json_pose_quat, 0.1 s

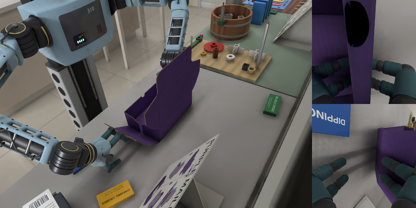R 463 -242 847, -2 75 -66, -2 66 75, 62, tips 19 -39 122, 19 39 122, -19 39 122, -19 -39 122. L 463 127 799, 0 18 -98, -1 98 18, 12, tips 19 5 106, 19 -23 109, -19 -23 109, -19 5 107. Base. Camera 903 -520 1486, -49 55 -67, 79 61 -8
{"right": {"position": [0.463, -0.242, 0.847], "rotation": [0.005, 0.011, -0.912, -0.410], "gripper": 0.062, "thumb": [0.019, -0.039, 0.122], "index": [0.019, 0.039, 0.122], "middle": [-0.019, 0.039, 0.122], "ring": [-0.019, -0.039, 0.122]}, "left": {"position": [0.463, 0.127, 0.799], "rotation": [0.000, 0.007, -0.996, -0.092], "gripper": 0.012, "thumb": [0.019, 0.005, 0.106], "index": [0.019, -0.023, 0.109], "middle": [-0.019, -0.023, 0.109], "ring": [-0.019, 0.005, 0.107]}, "base": [0.000, 0.000, 0.000]}

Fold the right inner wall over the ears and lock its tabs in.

{"right": {"position": [0.462, -0.190, 0.855], "rotation": [0.007, 0.010, -0.898, -0.439]}, "left": {"position": [0.462, 0.129, 0.794], "rotation": [0.001, 0.007, -0.995, -0.098], "gripper": 0.013, "index": [0.019, -0.024, 0.110]}}
